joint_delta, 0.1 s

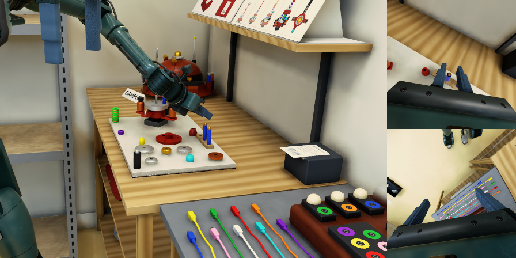R joints 116 46 -93 114 -67 97 -111, 381 -169 1176, 0 0 -100, 0 100 0, 110. L joints 34 76 -72 96 5 -59 -67, 445 576 873, 53 63 -58, 76 -65 0, 25. Torso joints 467. Base. Camera 659 -739 1273, -18 93 -32, 98 20 4

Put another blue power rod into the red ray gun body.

L494493498490485507510500 B500500500
